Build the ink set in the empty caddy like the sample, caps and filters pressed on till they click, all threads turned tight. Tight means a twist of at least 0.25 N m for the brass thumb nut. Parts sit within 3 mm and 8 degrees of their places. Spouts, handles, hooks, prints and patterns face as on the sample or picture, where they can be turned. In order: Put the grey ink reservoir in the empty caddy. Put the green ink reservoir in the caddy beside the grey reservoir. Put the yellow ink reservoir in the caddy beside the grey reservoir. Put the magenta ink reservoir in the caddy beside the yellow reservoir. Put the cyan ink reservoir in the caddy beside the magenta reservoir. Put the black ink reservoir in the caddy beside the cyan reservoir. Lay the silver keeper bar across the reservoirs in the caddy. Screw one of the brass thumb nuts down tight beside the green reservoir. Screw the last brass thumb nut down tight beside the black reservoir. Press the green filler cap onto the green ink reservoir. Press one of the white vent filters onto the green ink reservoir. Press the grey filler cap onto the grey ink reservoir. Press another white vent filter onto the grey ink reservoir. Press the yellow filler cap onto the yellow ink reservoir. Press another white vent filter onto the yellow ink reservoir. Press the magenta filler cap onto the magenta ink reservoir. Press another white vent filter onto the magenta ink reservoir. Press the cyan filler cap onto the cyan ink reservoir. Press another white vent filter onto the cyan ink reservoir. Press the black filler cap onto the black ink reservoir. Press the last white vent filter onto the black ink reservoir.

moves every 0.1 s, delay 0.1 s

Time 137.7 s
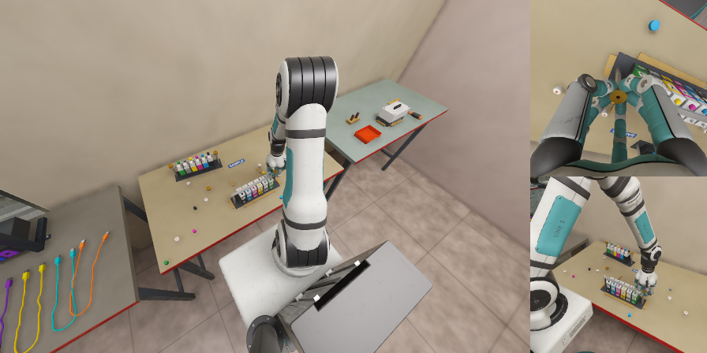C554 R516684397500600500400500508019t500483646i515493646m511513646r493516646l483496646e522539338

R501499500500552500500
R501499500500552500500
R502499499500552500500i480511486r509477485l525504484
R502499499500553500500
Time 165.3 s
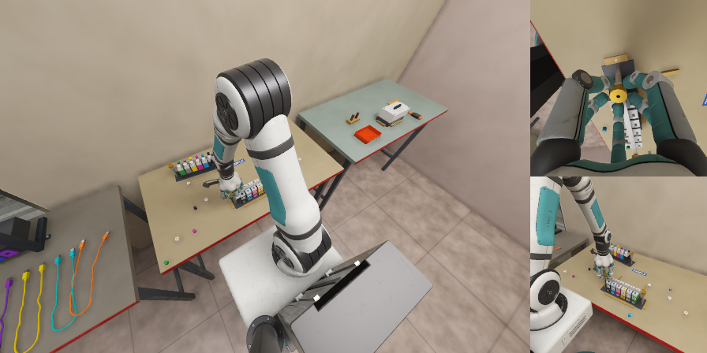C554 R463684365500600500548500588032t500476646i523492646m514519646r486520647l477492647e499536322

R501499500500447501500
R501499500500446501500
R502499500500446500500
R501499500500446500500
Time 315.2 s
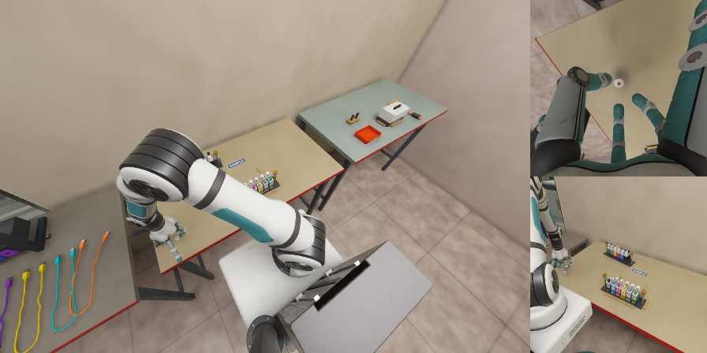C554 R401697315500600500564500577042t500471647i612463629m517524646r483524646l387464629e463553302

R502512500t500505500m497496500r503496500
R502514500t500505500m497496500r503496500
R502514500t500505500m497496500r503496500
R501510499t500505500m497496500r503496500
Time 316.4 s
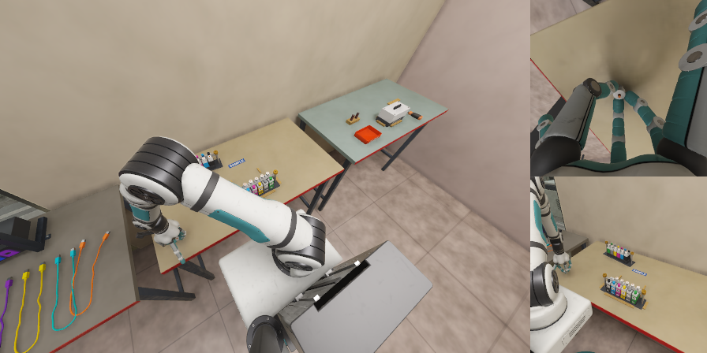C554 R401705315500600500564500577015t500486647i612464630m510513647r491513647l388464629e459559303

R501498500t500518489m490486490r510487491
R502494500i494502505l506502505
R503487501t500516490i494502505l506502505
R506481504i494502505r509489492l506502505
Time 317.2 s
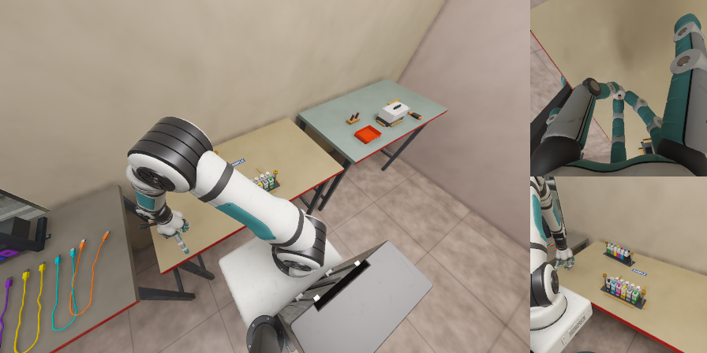C554 R409693322500600500564501577013t500487646i599468640m509513647r491512646l401468640e467550305

R540477532
R540479533i495502503l506502503
R541480533
R542482533
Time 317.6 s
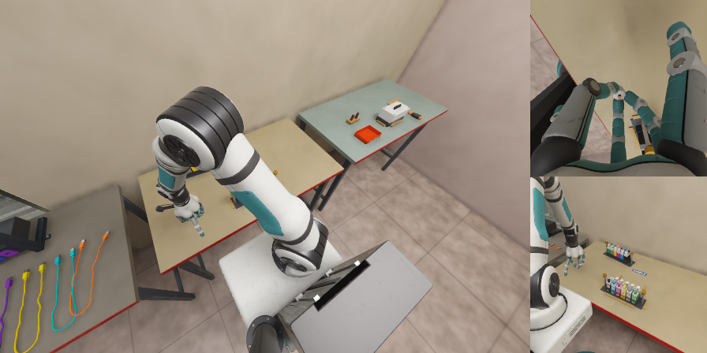C554 R426683336499600499564501577013t500487646i592470644m509513647r491512646l408470644e481540309

R542483534
R542484534
R542486534
R543488534
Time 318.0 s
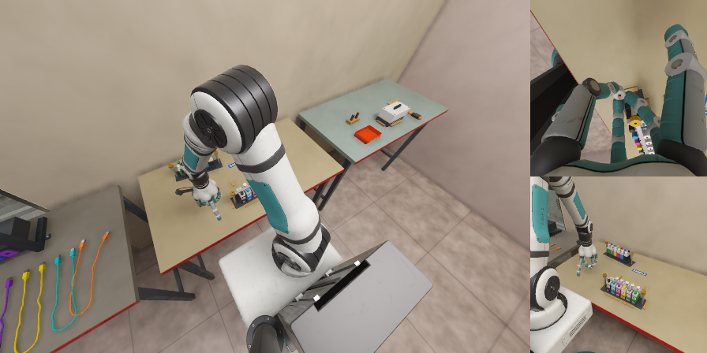C554 R443677351499600499564501577013t500487646i591471645m509513647r491512646l410471645e493535313

R543490535
R543492534
R539497532
R534503528
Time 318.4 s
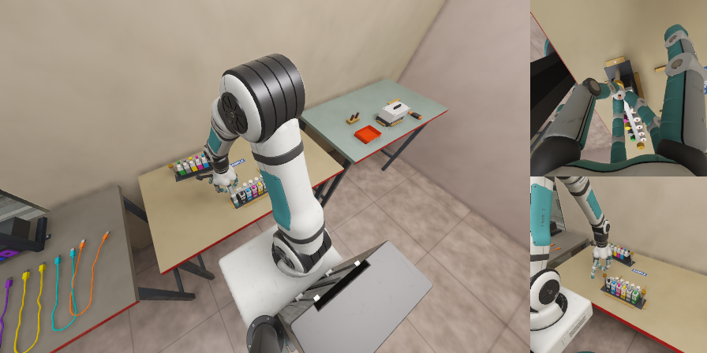C554 R463673368499600499564501577013t500487646i591471645m509513647r491512646l410471645e504532317

R524508519
R514511510
R506508504
R502504501
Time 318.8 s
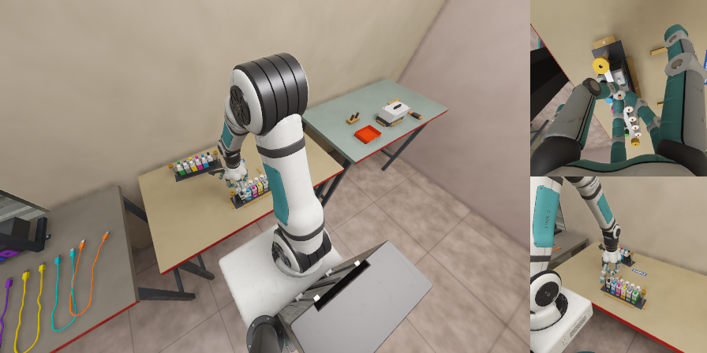C554 R470677373500600499564501577013t500487646i591471645m509513647r491512646l410471645e505533321

hold
R501500499
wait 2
R502500500i499500500m490486490r510490492l501500500
R501502499
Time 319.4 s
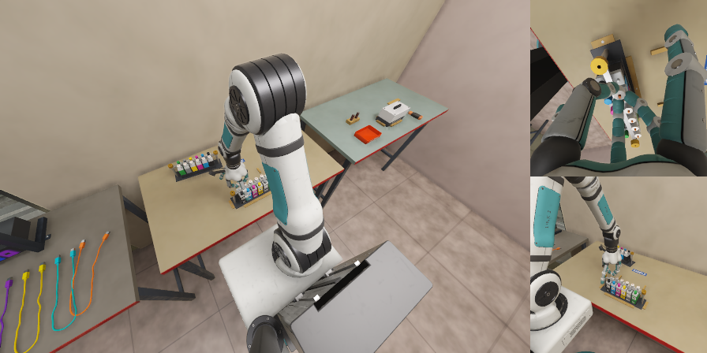C554 R470678373500600500564500577013t500487646i591471645m509513647r491512646l410471645e504534322

R501504498
R501506498
R501508498
R501510499
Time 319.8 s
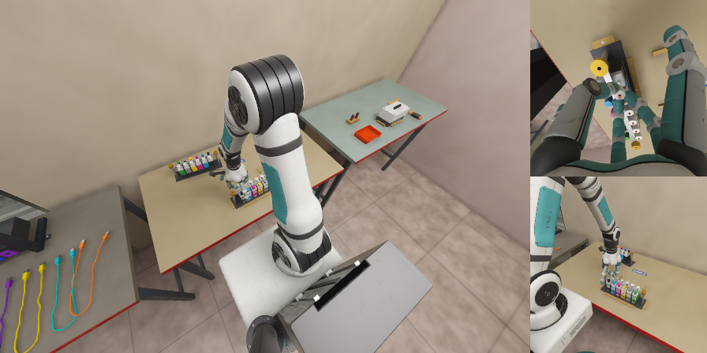C554 R470679373500600500564500577013t500487646i589471645m509513647r491512646l411471645e504535323

R501509499
R501507499
R501505499
hold
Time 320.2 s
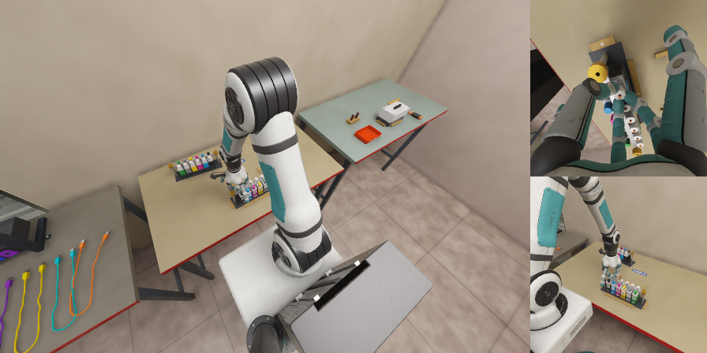C554 R470684373500600500564500577013t500487646i589471645m509513647r491512646l411471645e502536326

R501500500
hold
hold
R501502500t500518488m487485487r511487490
R501505500t500520487m486483486r512485489
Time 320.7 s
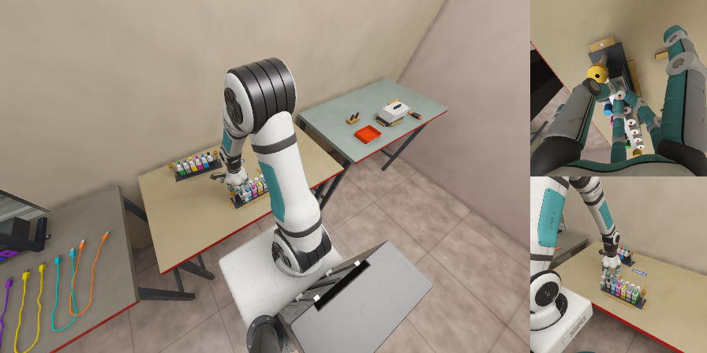C554 R469684373500600500564500577013t500487646i589471645m509513647r491512646l411471645e501537326

R502508499t500521486m486482486r512485488
R502511499
R502514499t500522485m488483487r512484488
R502516499
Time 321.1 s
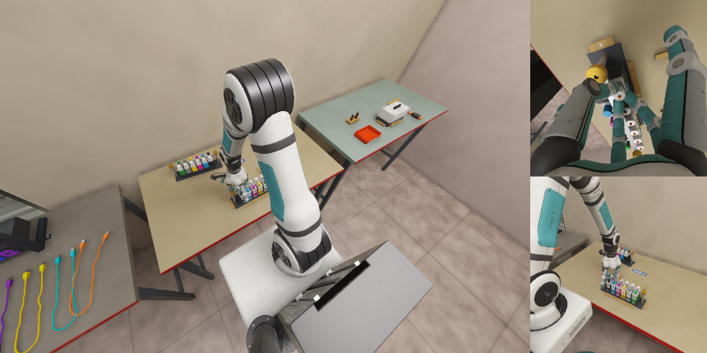C554 R469685374500600500564500577012t500488646i589471645m509513646r491512645l411471645e501537328

R502517499
R502518499499499500500
hold
hold
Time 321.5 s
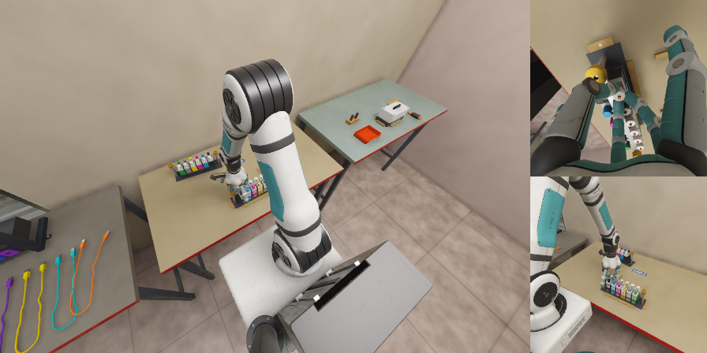C554 R469685374500600501564499577012t500488646i589471645m509512646r491511645l411471645e500538328

R502511499t500511493m494491494r506492495
R502505499t500500501m500499500r500499500
R502501499t500499500m501500500r500501500
R502498499r500501500
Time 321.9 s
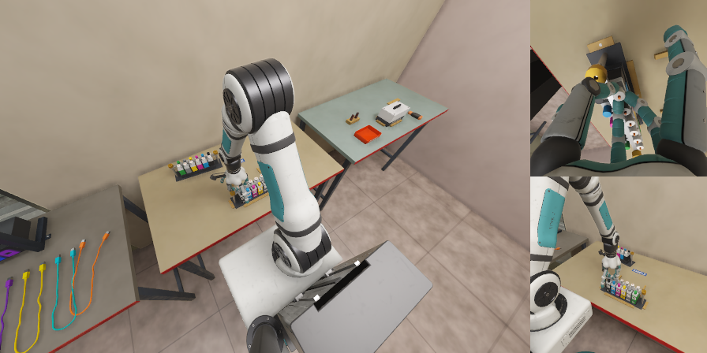C554 R469685374500600501564499577013t500487646i589471645m509513646r491511645l411471645e501537327

Rt500499499m500500499
R502499499t500499500i502500499m501501500r500501500l498499499
Rt500494500i503499499m503504500r498505500l497499499
R502498499t500488500i512496493m505508500r494510500l487496493
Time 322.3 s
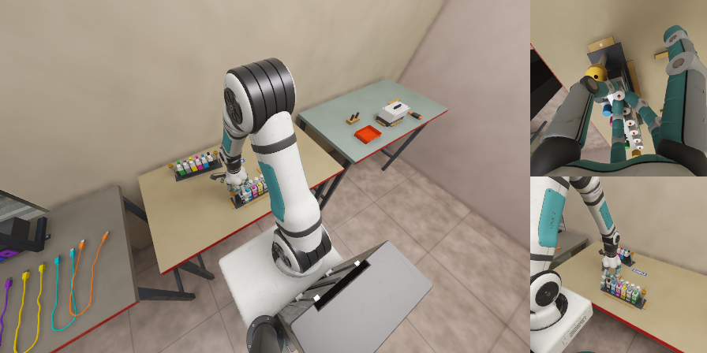C554 R469685373500600500564500577016t500485646i590471645m510514646r489512645l410471644e501537326

R502497499t500482500i515495491m507509500r491515500l484495490
R502495499t500479501i515495489m507510501r488519501l485495490
R502489499500498500500t500475502i511496491m507510501r487523502l489496492
R502481500500493500500t500472502i508497493m507510500r487525501l492498494
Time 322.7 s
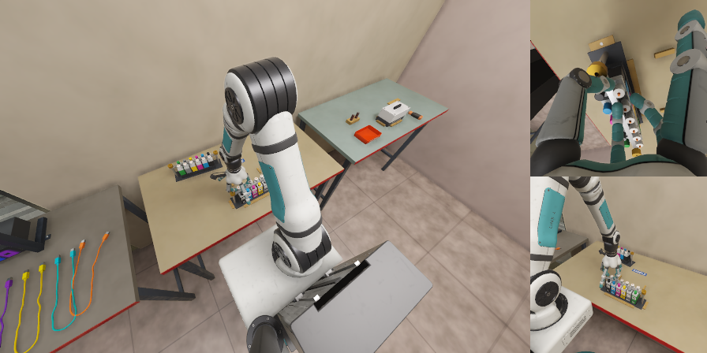C554 R470683373500600500564500577042t500474643i606466635m517524646r480524644l394465635e503536324

R505474503500479500500t500471502m507510500r489520500
R510470507500466500500t500492501m505506500r498503501l498499498
R513470509500459500500t500505501r503494501
R513473509500457500500t500510501i501500499m501501500r505491501
